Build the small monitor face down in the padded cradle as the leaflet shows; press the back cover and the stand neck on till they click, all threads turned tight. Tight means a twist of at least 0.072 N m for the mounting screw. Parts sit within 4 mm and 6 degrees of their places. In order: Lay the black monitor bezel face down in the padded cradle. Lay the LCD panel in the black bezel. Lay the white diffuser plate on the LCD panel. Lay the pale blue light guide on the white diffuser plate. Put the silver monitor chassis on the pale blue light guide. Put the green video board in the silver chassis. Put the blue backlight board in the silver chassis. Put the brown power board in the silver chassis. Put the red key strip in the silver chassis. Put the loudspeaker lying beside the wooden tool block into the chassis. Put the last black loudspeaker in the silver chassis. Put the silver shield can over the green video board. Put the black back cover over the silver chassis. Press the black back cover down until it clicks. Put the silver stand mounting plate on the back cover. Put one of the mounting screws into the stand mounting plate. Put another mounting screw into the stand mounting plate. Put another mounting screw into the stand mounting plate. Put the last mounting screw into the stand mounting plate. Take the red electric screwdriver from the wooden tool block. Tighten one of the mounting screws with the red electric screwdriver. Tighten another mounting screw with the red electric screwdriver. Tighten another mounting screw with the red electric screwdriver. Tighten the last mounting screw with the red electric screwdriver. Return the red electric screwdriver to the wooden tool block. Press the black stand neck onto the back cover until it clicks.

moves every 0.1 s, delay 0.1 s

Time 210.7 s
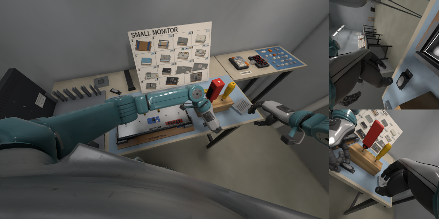C559 R599611307497599517484483597033t515523625i521572625m504571625e634556210 L565632308559578518470500595020t515477624i516429625m506457574e466586301 E516558

L497508514500501501500
L496511519
L497514517500501500500e508495502
L498514511e507494503
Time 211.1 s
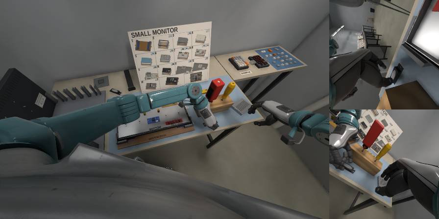C559 R599611307497599517484483597033t515523625i521572625m504571625e634556210 L564636314559579518471500596020t515478624i516429625m506457574e468585301 E516558

L499511505e505495502
L499508502e503497500
L499505501e502499500
Le501500501
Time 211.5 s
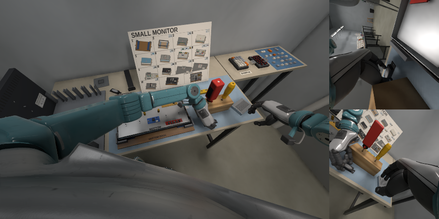C559 R599611307497599517484483597033t515523625i521572625m504571625e634556210 L564640315559579518472500596020t515478624i516429625m506457574e470583302 E516558

hold
Lt500498500i500502500
Lt500496500i500504500
hold
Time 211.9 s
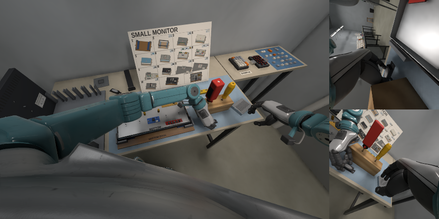C559 R599611307497599517484483597033t515523625i521572625m504571625e634556210 L564641315559579518471500596019t515477624i516429625m506457574e470583302 E516558

Lt500496500i499504500
Lt500497500i499504500
Lt500497500i500505500
Lt500497500i500505500
